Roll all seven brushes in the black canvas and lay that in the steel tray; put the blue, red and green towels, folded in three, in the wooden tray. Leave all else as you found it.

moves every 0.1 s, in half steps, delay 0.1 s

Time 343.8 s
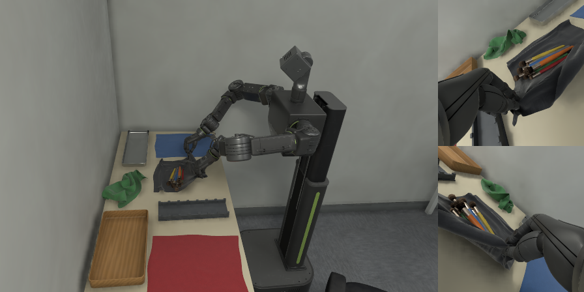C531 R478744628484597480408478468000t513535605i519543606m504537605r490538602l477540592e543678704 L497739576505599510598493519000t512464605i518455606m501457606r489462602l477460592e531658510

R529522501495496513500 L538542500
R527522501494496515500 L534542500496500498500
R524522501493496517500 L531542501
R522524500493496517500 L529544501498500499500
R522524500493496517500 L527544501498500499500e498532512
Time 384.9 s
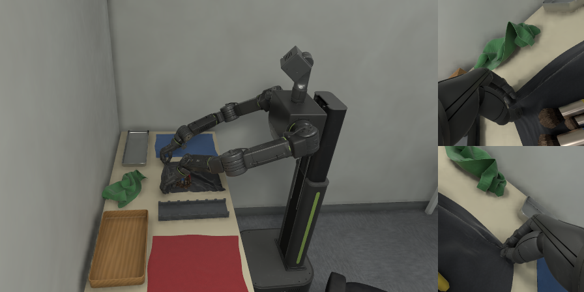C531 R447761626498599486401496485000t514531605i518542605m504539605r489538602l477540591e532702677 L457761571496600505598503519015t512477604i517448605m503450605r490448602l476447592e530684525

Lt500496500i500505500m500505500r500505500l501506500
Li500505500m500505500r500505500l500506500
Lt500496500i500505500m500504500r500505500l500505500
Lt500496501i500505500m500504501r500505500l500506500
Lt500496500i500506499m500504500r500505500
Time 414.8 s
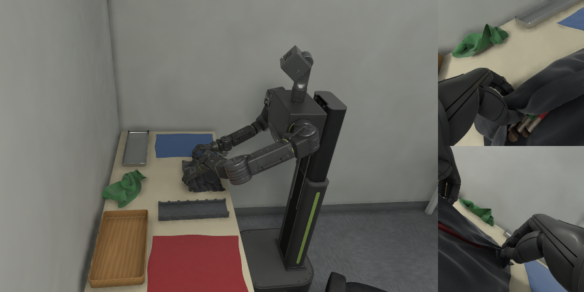C531 R485754632439573469427433484000t514532605i518542605m504539605r489538602l477540591e588720692 L484759589505595532598490514026t513481605i518443605m504442605r490448602l477446592e534686514

Lr500501500
hold
Lm500502500r500501500l500501500
Lt500499499
hold
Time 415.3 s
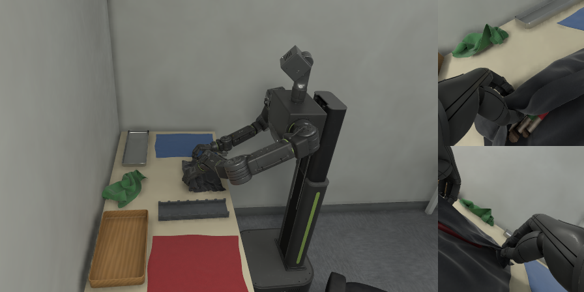C531 R485754632439573469427433484000t514532605i518542605m504539605r489538602l477540591e588720692 L484759589505595532598490514026t513481605i518444605m504443605r490449602l477447592e534686514

hold
Lt500499500
hold
hold
hold
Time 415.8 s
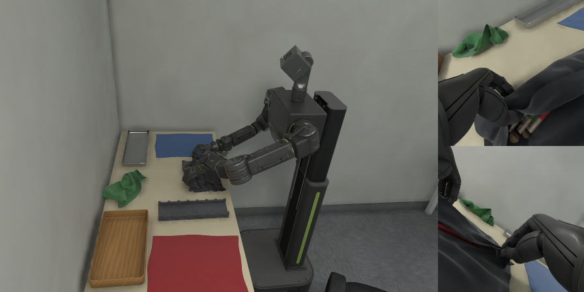C531 R485754632439573469427433484000t514532605i518542605m504539605r489538602l477540591e588720692 L484759589505595532598490514025t513481604i518444605m504444605r490449602l477448592e534686514

hold
hold
hold
L503496499501500498500
L503494499502500496500t500502501i500497501m500497501r500496501l500496501
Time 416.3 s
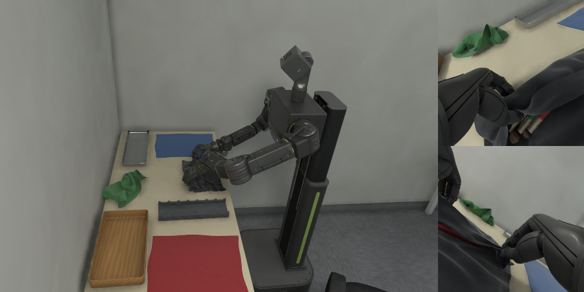C531 R485754632439573469427433484000t514532605i518542605m504539605r489538602l477540591e588720692 L484759589505595532598490514025t513481604i518444605m504444605r490449602l477448592e534686514

L504494497501500494500t499512501i500486501m499486501r499484502l498485501
L504494497t500520500i500477500m500478500r500472500l500476499
L504496497500500496500t500519499i500479499m500479499r500478500l500480498
L504496500500500496500r501486499l501485496
L504496500501500494500r500493499l501492497
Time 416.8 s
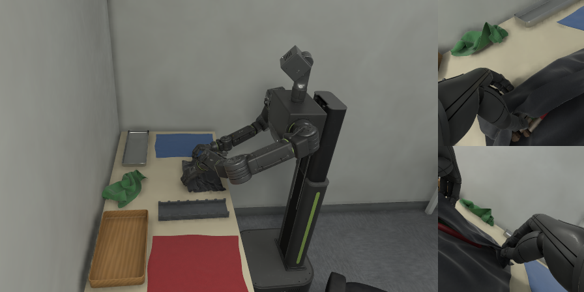C531 R485754632439573469427433484000t514532605i518542605m504539605r489538602l477540591e588720692 L485758589509594532598486514062t513498605i518423606m503424606r489425603l476425592e533685514

L504494500501500494500
L503492499501500494500
L503488499500500496500
L503480499498500495500
L504472497494502495500e489472503
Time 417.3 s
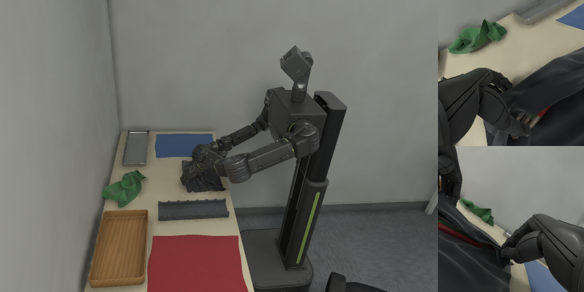C531 R485754632439573469427433484000t514532605i518542605m504539605r489538602l477540591e588720692 L485757589513594533597482514072t513503604i518419605m504418605r489418602l477418589e533684514

L504464497492504494500e487466507
L505460498490504493500e487462507
L504456500490502493500
L504460500490502493500
L503470499
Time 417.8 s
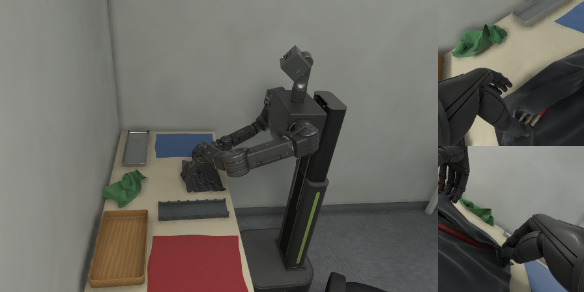C531 R485754632439573469427433484000t514532605i518542605m504539605r489538602l477540591e588720692 L486749589518594527597477513073t513503604i518419605m504418605r489418602l477417589e531677515

hold
L503494499498500499500
hold
hold
R503498499t503531484i498483492m500492496r500501500 L502498501496502500500t500495500i500504500m500503500r500502500l500502501
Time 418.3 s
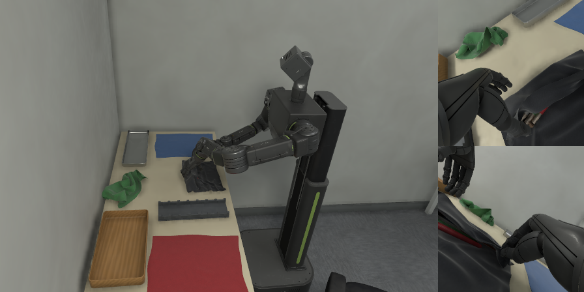C531 R485754632439573469427433484000t514532605i518542605m504539605r489538602l477540591e588720692 L486746589521595524596476514073t513503604i518419605m504418605r489418602l477417589e530674516

R503496499t501518492i499494497m499502499r499509502l497507502 L503498504494502499500t500490500i500510500m500509500r500508500l500507503
R504494500t499492500i500517502m499522502r498522503l496523503 L503498508491502500500t500486500i500514500m500512500r500511500l500511503
R506494501t499473500i500532501m499533502r500532501l499531501 L503500511489502499500t500486500i500513500m500512500r500511500l500511502
R505494503t499466500i500531498m500531499r501525499l502525498 L503500511488502496500t500487500i500513500m500512500r500511500l500511500
R505494503t499477499i500519497m500518498l502514497 L502500513489504494500t500489500i500507500m500512500r500512500l500511500
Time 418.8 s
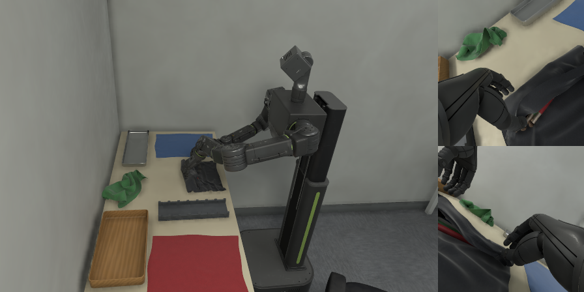C531 R486754632439573469427433484019t513525605i518557608m503558607r488559605l473561595e588720692 L486746590521596519596476514046t513490604i518432605m504430605r489429602l477429592e529673519

R507492504i500506498r501508498l502508497 L502502513490504497500t500498500i500504500m500505500r500507500l500504500
R507490504t500498500 L502502513490504497500t500498500i500503500m500505500r500506500l500505500
R508488506 L503504508491502500500t500498500
R507484508 L502506505494502499500t500496500m500501500
R510476512501500494500 L503508504494502499500t500499500m500501500
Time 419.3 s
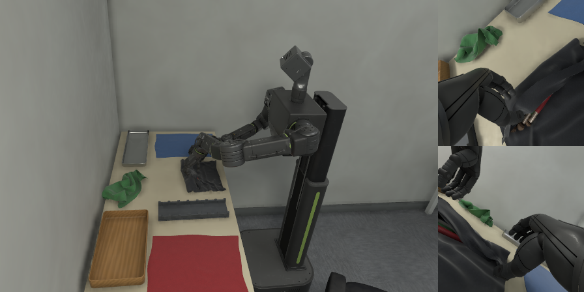C531 R487752633439573469427433484060t513503604i518576605m503576605r490576602l477574592e589718694 L486747593525596511596474513027t513481604i518441605m504442605r489441603l477440592e527673525

R509470514504500484500 L501508503t500497500i500502500m500501500
R510466515507500474500 L502506501496500500500t501490498i500506499m500504499
R512464515508500468500 L500508500t500497500i500501500m500501500
R515462515508500463500 L503508499t500503500i500498500m500499500
R517464511509500462500 L503506499i500497501
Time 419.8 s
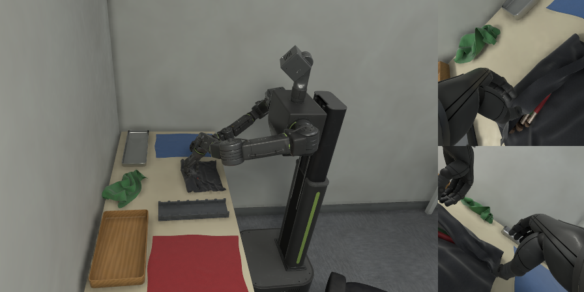C531 R489746636449581471419443483060t513503605i518575605m503576605r490576602l477575592e579705706 L486748594525596507596474514016t513474603i518446605m504444605r489442603l477440592e527674528

R512476507508500472500
R508488502
L503500499
hold
hold
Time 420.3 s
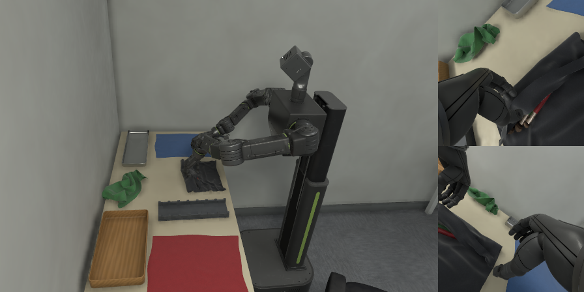C531 R491742638464590475411459481060t513503605i518575605m503576605r490576602l477575592e571692712 L486749594525597507596474514024t513479604i518443606m504442605r489442603l477440592e527674528

L504504497
L504510497
L504514497
L503512499
L503510499
